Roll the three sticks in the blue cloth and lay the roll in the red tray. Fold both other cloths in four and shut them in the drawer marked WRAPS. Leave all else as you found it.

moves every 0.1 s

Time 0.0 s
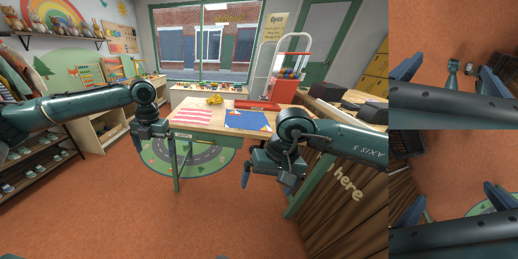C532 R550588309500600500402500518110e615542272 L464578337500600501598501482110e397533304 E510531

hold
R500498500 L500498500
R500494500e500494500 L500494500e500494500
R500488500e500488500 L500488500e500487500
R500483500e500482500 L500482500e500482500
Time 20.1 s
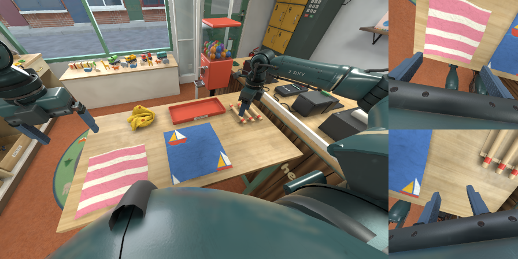C548 R555597364500600500566500575050e606539308 L413571307499600500594501534110e372526245 E480548

R511506510500517500500
R511506511500517500500
R511505511500517500495
R512505510501518500500
R512506510501518500497
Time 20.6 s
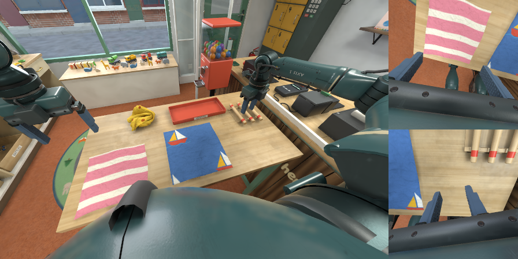C548 R561600369500600500587500549045e606540309 L413570308499600500594501534110e372526245 E480548

R512506510500517500500
R510505510500516500500
R506503506500510500500
R502501502
hold
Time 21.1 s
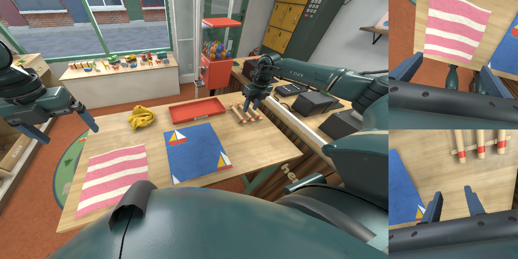C548 R565602373499600500596501529042e605541309 L413570308499600500594501534110e372526245 E480548

R500500500500500499500
hold
R500500500500500500500
hold
B501496500
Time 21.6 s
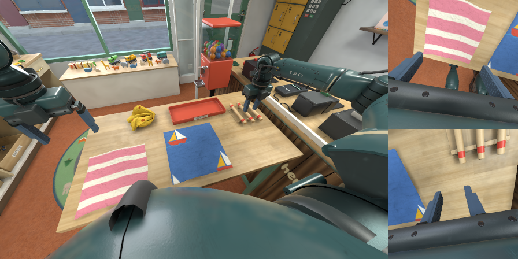C548 R565602373500600500596500529042e605541309 L413570308499600500594501534110e372526245 E480548

B503489500
B505481500
B507474501
B509470501
B510468501
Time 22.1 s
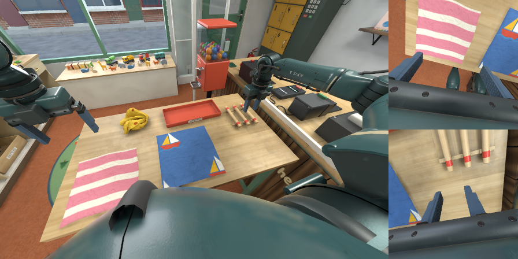C548 R565602373500600500596500529042e603541308 L413570308499600500594501534110e370526244 E480548

B509469500
B508472500
B507477500
B505483501
B502490500
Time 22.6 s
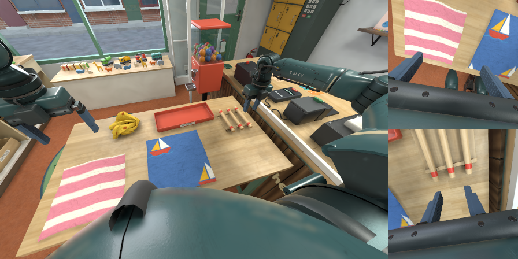C549 R565603373500600500596500529042e604541309 L413570307499600500594501534110e371526244 E480548

hold
hold
hold
hold
hold
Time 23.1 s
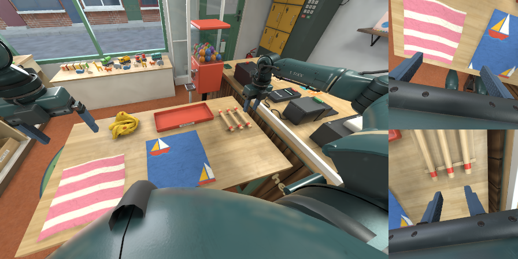C548 R565602373500600500596500529042e605541309 L413570308499600500594501534110e372526245 E480548

hold
hold
R490509507
R480518515
R475523518
R476522518
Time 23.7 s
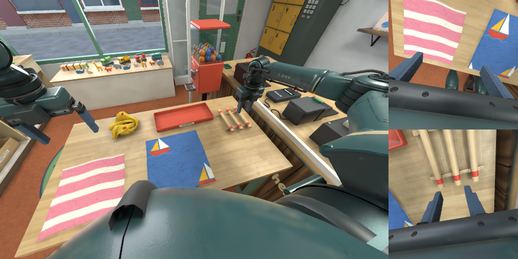C548 R560607377500600500596500529042e598544315 L413570307499600500594501534110e372526245 E480548

R476521517
R476521517
R476521517501499500500
R478520516
R486512510
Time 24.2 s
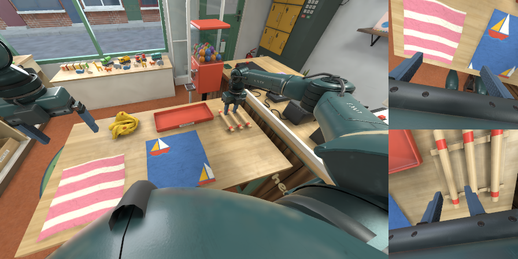C548 R545620387500600500596500530042e583550323 L413570307499600500594501534110e372526245 E480548

hold
R500500501
hold
hold
R500508501
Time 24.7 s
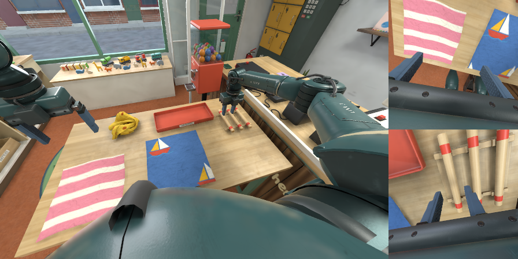C548 R544621388500600500596500530042e581550324 L413570308499600500594501534110e372526245 E480548

R500516502500501500497
R499521502500501500497
R499520502
R500517501
R500514500
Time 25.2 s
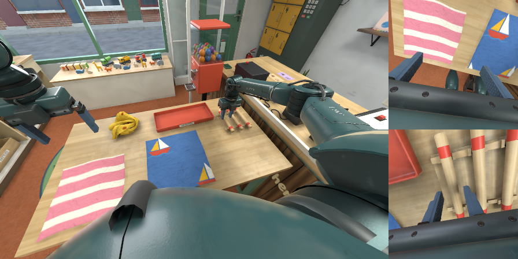C548 R544631389500600500596500529039e578555325 L413570308499600500594501534110e372526245 E480548

R501512500
R500511500
R500507500
hold
hold
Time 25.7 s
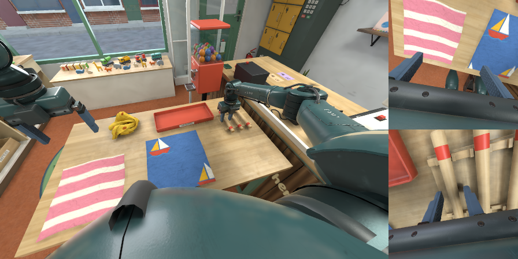C548 R544635389500600500596500529039e576557325 L413570308499600500594501534110e372526245 E480548

R500500500500501499493
hold
R500500501500500500493
hold
R500500500500500500493
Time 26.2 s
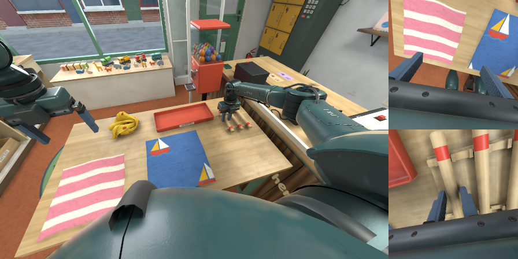C548 R544635389500600500596500528027e576557325 L413570308499600500594501534110e372526245 E480548

hold
R500500500500500500493
hold
R500500500500500500493
hold
hold
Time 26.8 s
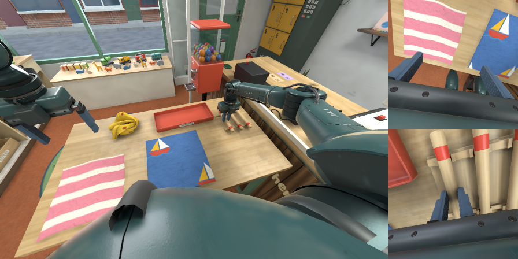C548 R544635389500600500596500528019e576557325 L413570308499600500594501534110e372526245 E480548

R500493500
R500486500
R500483500
R500484500
R500484500
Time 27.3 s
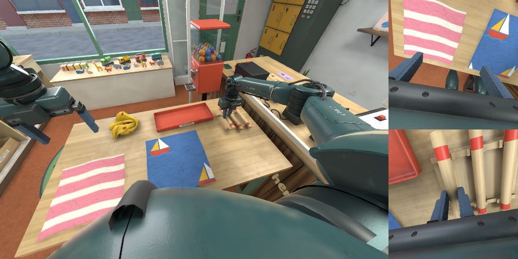C548 R544628389500600500596500528019e578554325 L413570308499600500594501534110e372526245 E480548

R498485499500499500500
R489489493500493500500
R479493487500486500500
R475495484499483500500
R475495484499483500500
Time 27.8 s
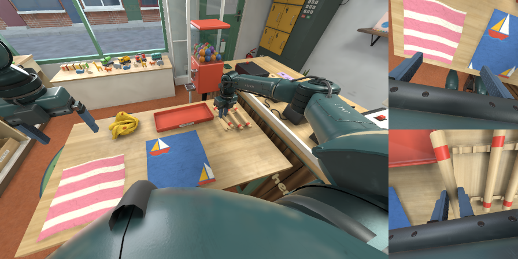C548 R536623384500600500588500547019e580551325 L413570308499600500594501534110e372526245 E480548

R474495484500483500500
R474496484500484500500
R474496484499484500500
R474495484499483501500
R474495484500483501500e493494504
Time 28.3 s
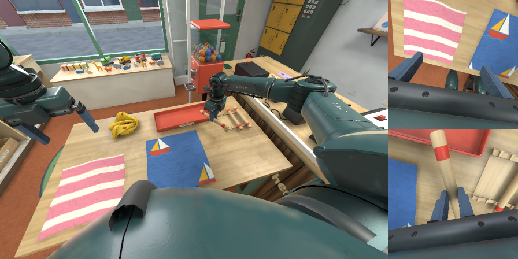C548 R522621375500600500570500572019e577551326 L413570308499600500594501534110e372526245 E480548

R474495484500483500500e491496504
R474495484500483500500e490498504
R474496484500483500500
R473501484500483500500
R471507483499483500500
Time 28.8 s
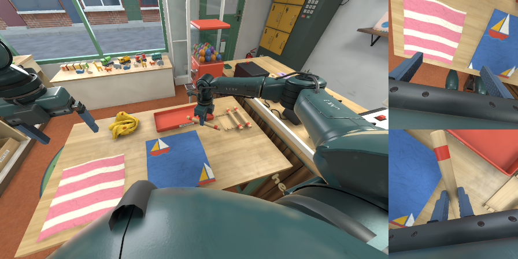C548 R507620366500600500543500590019e572549328 L413570308499600500594501534110e372526245 E480548

R470510482499483500500
R470510482500482500500
R470510483501482500500
R470510483500482500500
R470509483500482500500
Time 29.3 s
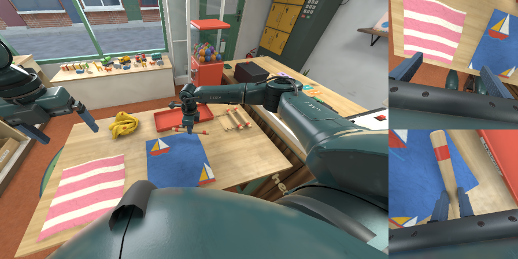C548 R491625357500600500511500599019e561553330 L413570308499600500594501534110e372526245 E480548

R470509483500482500500
R470510483500483500500
R470510483500483500500
R470509482500482500500
R472509483500483500500
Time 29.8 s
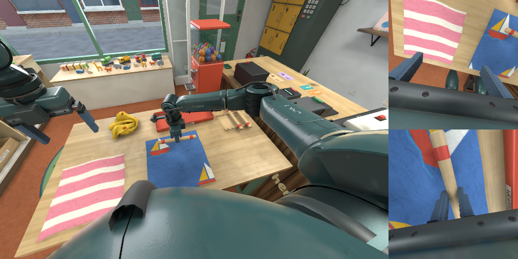C548 R475630347500600500478500597019e547556329 L413570308499600500594501534110e372526245 E480548

R482505490500490501500
R494501497500497501500
hold
R500500500500500500500
R500501500
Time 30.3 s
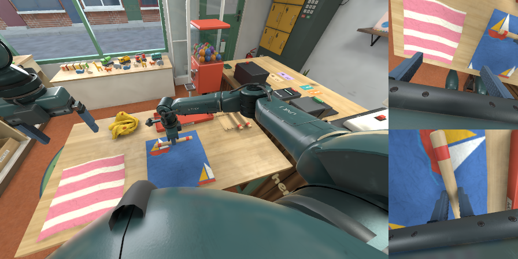C548 R472631345500600500472500596019e543557329 L413570308499600500594501534110e372526245 E480548

R500504500
R500508500
R500510500
R500509500
R500507500
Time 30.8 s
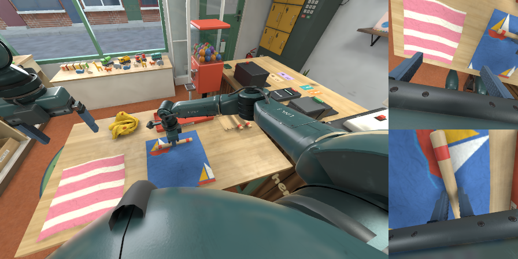C548 R472635345500600500472500596019e542559328 L413570308499600500594501534110e372526245 E480548

R500505500
R500504500
R500504500
hold
hold
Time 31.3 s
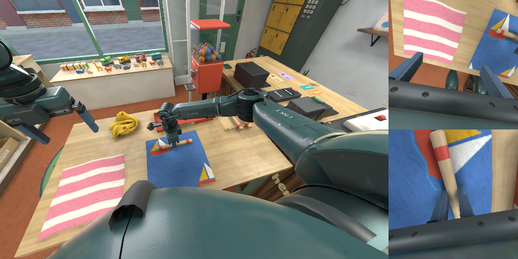C548 R472637345500600500472500596019e542560328 L413570308499600500594501534110e372526245 E480548

hold
R501501500
R501502500
hold
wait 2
R500500500500500500510
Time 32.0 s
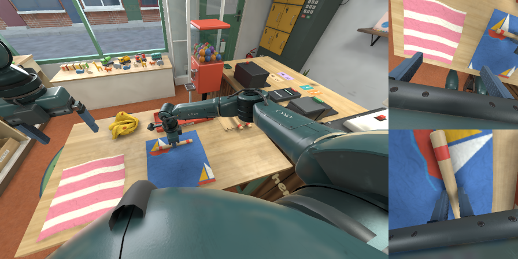C548 R472638345500600500472500596019e542561328 L413570308499600500594501534110e372526245 E480548

R500500500500500500506
hold
hold
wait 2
R500493500
R500487500
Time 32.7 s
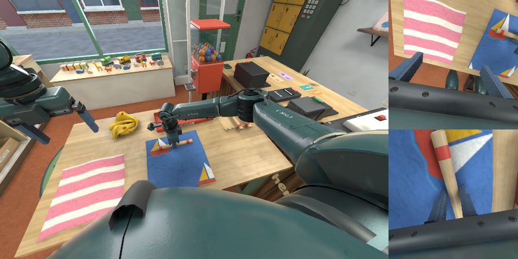C548 R472637345500600500472500596025e542560328 L413570308499600500594501534110e372526245 E480548

R499483500
R499484500
R500484500
R500485500
R500490500
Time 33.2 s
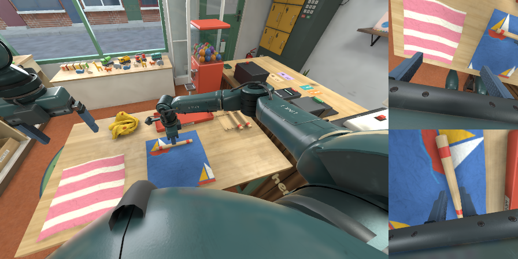C548 R472628345500600500472500596025e544556329 L413570308499600500594501534110e372526245 E480548

hold
hold
hold
R514498508500507500503
R528495516500515500505
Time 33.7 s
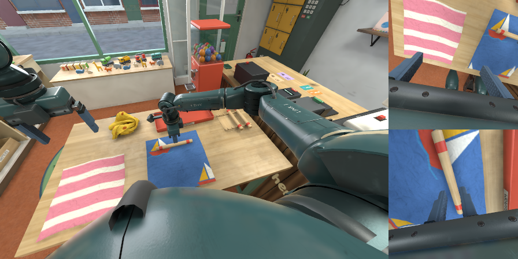C548 R476627348500600500479500598029e546555330 L413570308499600500594500534110e372526245 E480548

R535493519500518500500
R534493519500518500503
R533493519500518500500
R533493519500518500500
R534493518500518500500
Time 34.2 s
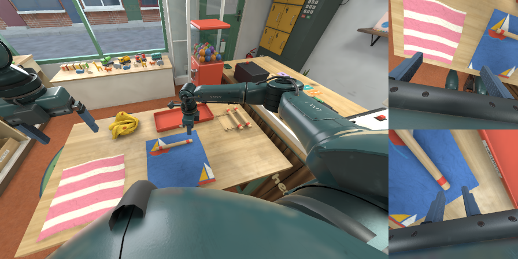C548 R494623358500600500513500599033e561553330 L413570308499600500594500534110e372526245 E480548

R535493518500518500505
R534493519500518500500
R534494519500518500500
R534494519500518500500
R534494519500518500500e517493496
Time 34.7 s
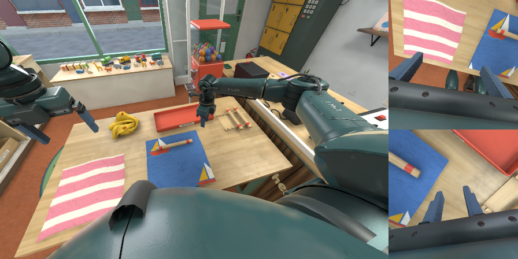C548 R512619368500600500545500589038e573550327 L413570308499600500594501534110e372526245 E480548

R532498518500517500500
R532503518500517500503
R533506518500517500500
R533506518500517500500
R532506517500516500500
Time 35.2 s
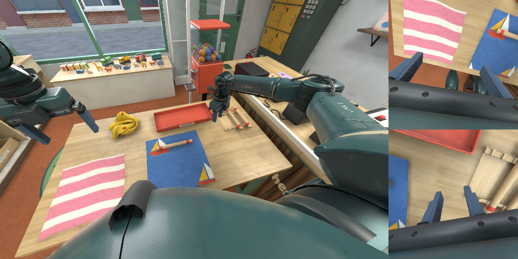C548 R530621378500600500571500571041e580550325 L413571308499600500594501534110e372526245 E480548

R532506517500516499500
R532506518500517499500
R532505518500517500500
R533505518501517500500
R533506517501517500500
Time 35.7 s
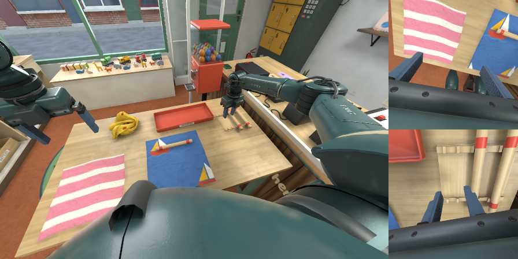C548 R547624388500600500589500545041e583551323 L413571308499600500594501534110e372526245 E480548

R532506517500517500500
R529505516500515500500
R518503510501509500500
R506501504
hold
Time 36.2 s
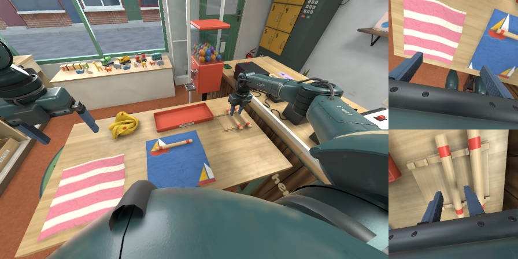C548 R557626393499600500596500528041e581553324 L413571308499600500594501534110e372526245 E480548

R500500500500500499500
R500500500
R500501500
R500506500
R500511500
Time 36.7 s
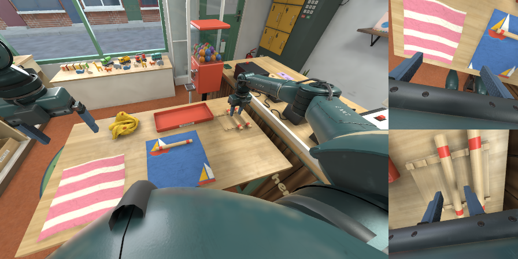C548 R557628393500600500596500528041e581553324 L413571308499600500594501534110e372526245 E480548

R500514500
R500514500
R500514500
R500513500
R500508500
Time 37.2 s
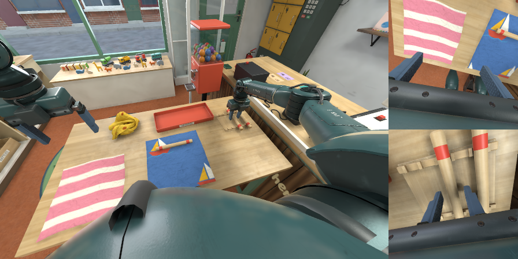C548 R557635393500600500596500528041e578557324 L413571308499600500594501534110e372526245 E480548

hold
R500500500
hold
R500500500500500500493
hold
R500500500500500500493
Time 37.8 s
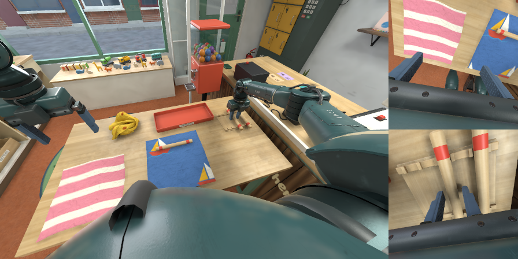C548 R557635393500600500596500528030e578557324 L413571308499600500594501534110e372526245 E480548

hold
R500500500500500500493
hold
R500500500500500500493
hold
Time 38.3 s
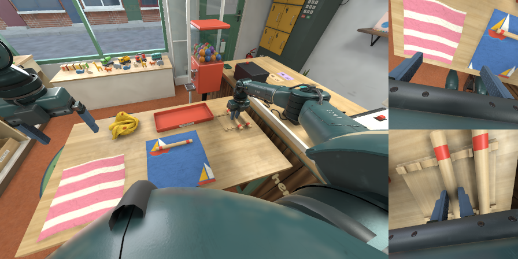C548 R557635393500600500596500528019e578557324 L413571308499600500594501534110e372526245 E480548

hold
hold
R500500500500500500493
R500500500500500500504
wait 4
R500493500
R499487500
R500484500
R500484500
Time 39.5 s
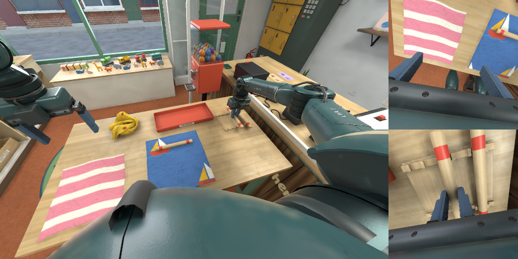C548 R557631393500600501596500528019e580555324 L413571308499600500594501534110e372526245 E480548

R500484500
R498484499500499500500
R487488491499493500500
R475493484499486500500
R469495480500483500500
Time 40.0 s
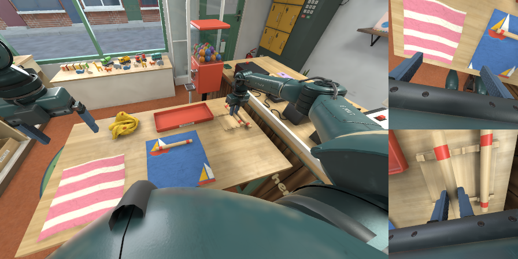C548 R552624390500600500592500538019e583552323 L413571308499600500594501534110e372526245 E480548

R468495479500483500500
R468496479499483500500e501495500
R469496480499484500500e498494502
R468495479500483501500
R468495479500483501500
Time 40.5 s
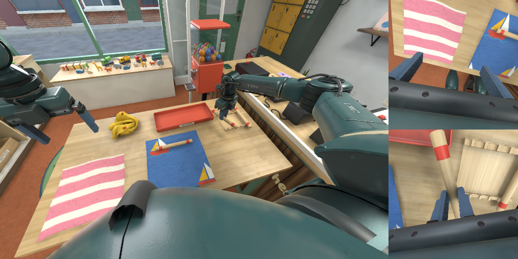C548 R535621378500600501576499565019e584549323 L413570307499600500594501534110e372526245 E480548

R469496479499483500500
R469495480499483500500
R468495480500483500500
R468496480500483500500
R468501479500483500500
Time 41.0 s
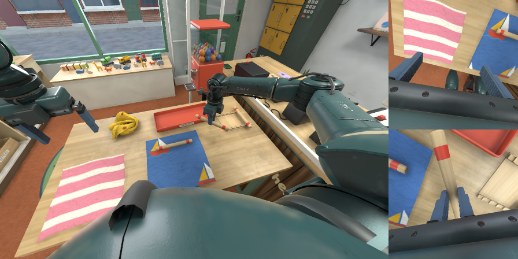C548 R518619367500600500552500586019e579549325 L413570308499600500594501534110e372526245 E480548

R468506478500483500500
R467509478499482500500
R466508478499482500500
R466508478500482500500
R467508478500482501500
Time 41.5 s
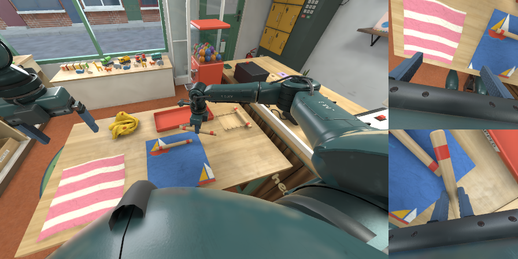C548 R500623355500600500521500598019e569552328 L413570308499600500594501534110e372526245 E480548

R468509478500482501500
R467509477500483500500
R467508478500483500500
R467508479500482500500
R467508478500482500500
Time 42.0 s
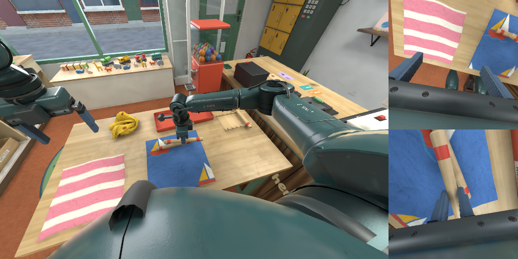C548 R483627343500600500488500599019e555555330 L413570308499600500594501534110e372526245 E480548

R469509479500483500500
R481511487500489500500
R493514496
R500515500
R501515500
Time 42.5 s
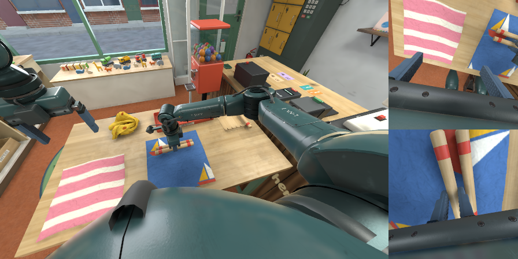C548 R474634337500600500471500596019e546559329 L413570308499600500594501534110e372526245 E480548

R500510500
R500505500
R500503500
R500503500
R500502500
